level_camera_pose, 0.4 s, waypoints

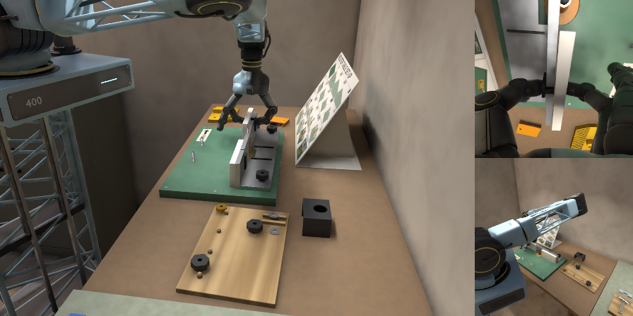R 40 433 1146, -1 100 -1, -99 -1 15, 27, tips 0 -27 157, 30 95 176, 0 24 159, -30 95 176. Base. Camera 518, 0 44 90, 100 1 0
R510608536499600499401499515027t500500500i500500500m500500500r500500500 B500500500

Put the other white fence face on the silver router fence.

R510611536499600500401499515013t500512494i500501500m500480490
